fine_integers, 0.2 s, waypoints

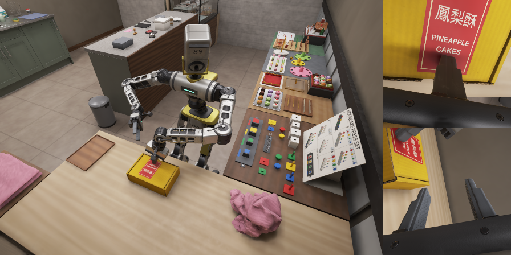R 472 -124 1017, 77 62 -12, 14 2 99, 50. L 516 24 932, 17 -22 -96, 11 -96 24, 0. Base. Camera 949 514 1780, -62 -37 -69, -51 86 0
47161,-12436,101719,9380,17936,16463,5018,51642,2423,93200,28933,1870,2349,0,0,0,0

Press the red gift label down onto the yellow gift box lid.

47172,-12411,101703,9381,17942,16467,5018,51559,2384,92713,28955,1853,2244,0,8,1,2
